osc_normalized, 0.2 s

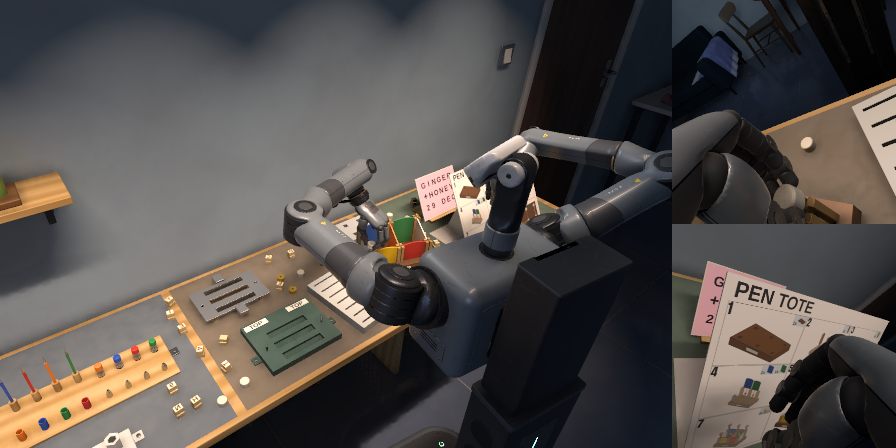R 419 -400 242, -1 0 -100, 82 -57 -1, 15, tips 17 31 124, 25 63 125, 6 62 125, -13 41 66. L 514 -21 133, 0 0 -100, 85 52 0, 15, tips 17 -30 123, 25 -62 124, 6 -61 124, -14 -43 57. Base. Camera -445 653 1012, 71 -41 -57, -48 -88 2

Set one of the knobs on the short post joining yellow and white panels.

[0.000, 0.000, 0.000, 0.000, 0.000, 0.000, 0.68, 0.000, 0.000, 0.000, 0.000, 0.000, 0.000, 0.000, 0.000, 0.000, 0.000, 0.000, 0.000, 0.001, -0.004, -0.006, 0.000, 0.000, 0.000, 1.00, -0.007, 0.007, 0.008, 0.000, 0.000, 0.000, 0.000, 0.000, 0.000, 0.000, 0.000, 0.000, 0.000, 0.000, 0.000]
